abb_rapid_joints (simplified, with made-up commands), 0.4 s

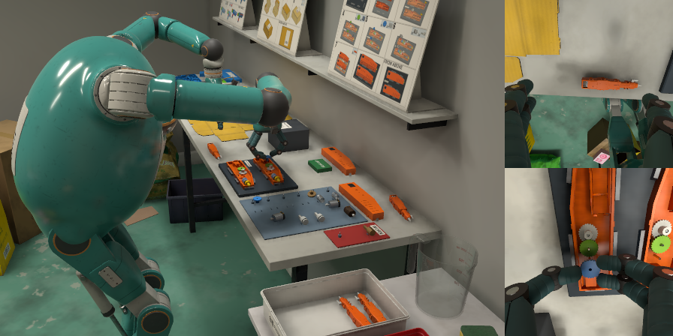R joints 97 27 -73 84 80 -88 -102, 476 38 38, -1 0 -100, -100 0 1, 15, tips 0 -16 129, 12 16 131, -12 16 131. L joints 88 90 -70 133 -88 80 -26, 368 272 106, -1 0 -100, 0 -100 0, 126, tips 0 75 145, 12 -74 147, -12 -74 147. Torso joints 430. Base. Camera -22 -1415 661, 27 88 -39, 95 -30 -2
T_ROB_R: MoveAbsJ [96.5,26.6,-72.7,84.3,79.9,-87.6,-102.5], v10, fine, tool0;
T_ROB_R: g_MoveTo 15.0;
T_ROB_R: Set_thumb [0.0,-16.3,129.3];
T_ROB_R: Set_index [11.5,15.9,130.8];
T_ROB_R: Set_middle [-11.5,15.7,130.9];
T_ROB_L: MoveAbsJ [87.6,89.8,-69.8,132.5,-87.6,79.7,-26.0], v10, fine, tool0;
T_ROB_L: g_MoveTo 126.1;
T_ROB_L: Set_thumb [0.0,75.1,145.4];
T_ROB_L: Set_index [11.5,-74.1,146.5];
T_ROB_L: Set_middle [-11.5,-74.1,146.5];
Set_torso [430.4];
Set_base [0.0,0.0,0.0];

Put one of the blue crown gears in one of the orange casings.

T_ROB_R: MoveAbsJ [96.2,26.1,-73.0,83.5,79.8,-87.5,-102.8], v20, fine, tool0;
T_ROB_R: g_MoveTo 0.1;
T_ROB_R: Set_thumb [0.0,-13.4,127.5];
T_ROB_R: Set_index [11.5,13.3,129.0];
T_ROB_R: Set_middle [-11.5,12.6,129.3];
